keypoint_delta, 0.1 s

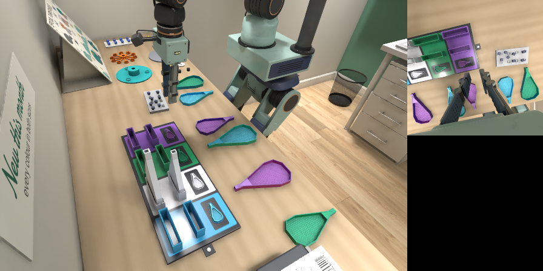R -91 402 613, -7 100 2, -48 -5 87, 28. Base. Camera 543, 2 68 73, 100 -3 0

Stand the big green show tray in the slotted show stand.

R460514537551496527549496526 B500500500
